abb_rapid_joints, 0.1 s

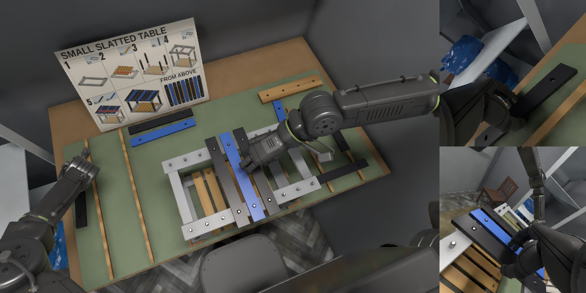R joints 97 54 -109 130 102 -37 -26, 358 -63 252, 0 10 -100, -2 99 10, 35, tips 12 16 105, 20 63 105, 5 63 105, -8 35 48, -18 35 44. L joints 72 47 -114 65 54 -67 124, 539 456 31, 0 0 -100, -13 -99 0, 28, tips 13 -15 105, 20 -56 106, 5 -55 106, -8 -34 55, -18 -33 50. Torso joints 849. Base. Camera 212 102 847, 35 -15 -92, -35 -94 2
T_ROB_R: MoveAbsJ [97.0,54.5,-108.6,130.0,102.4,-37.2,-25.8], vmax, fine, tool0;
T_ROB_R: g_MoveTo 34.6;
T_ROB_R: Set_thumb [12.3,15.7,104.6];
T_ROB_R: Set_index [19.6,62.8,105.4];
T_ROB_R: Set_middle [5.0,63.0,105.5];
T_ROB_R: Set_ring [-8.3,34.9,47.5];
T_ROB_R: Set_little [-18.3,34.7,43.6];
T_ROB_L: MoveAbsJ [72.1,46.5,-113.7,65.5,54.2,-66.8,124.2], vmax, fine, tool0;
T_ROB_L: g_MoveTo 27.5;
T_ROB_L: Set_thumb [12.7,-15.3,105.2];
T_ROB_L: Set_index [19.8,-55.5,105.7];
T_ROB_L: Set_middle [5.3,-55.4,105.6];
T_ROB_L: Set_ring [-8.1,-33.7,55.2];
T_ROB_L: Set_little [-17.8,-32.8,49.8];
Set_torso [849.5];
Set_base [0.0,0.0,0.0];

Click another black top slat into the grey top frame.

T_ROB_R: MoveAbsJ [101.0,52.3,-109.3,130.4,100.5,-42.2,-19.8], vmax, fine, tool0;
T_ROB_R: g_MoveTo 36.6;
T_ROB_R: Set_thumb [12.4,15.2,104.6];
T_ROB_R: Set_index [19.6,63.1,105.4];
T_ROB_R: Set_middle [5.0,63.2,105.4];
T_ROB_R: Set_ring [-8.3,34.4,52.1];
T_ROB_R: Set_little [-17.8,33.6,47.2];
T_ROB_L: MoveAbsJ [72.1,46.6,-113.8,65.7,53.8,-66.4,123.8], vmax, fine, tool0;
T_ROB_L: g_MoveTo 11.9;
T_ROB_L: Set_thumb [13.2,-26.3,102.7];
T_ROB_L: Set_index [19.3,-52.0,104.2];
T_ROB_L: Set_middle [5.3,-51.9,103.6];
T_ROB_L: Set_ring [-8.1,-33.6,54.2];
T_ROB_L: Set_little [-18.0,-33.2,49.9];
Set_base [-0.1,0.1,0.0];
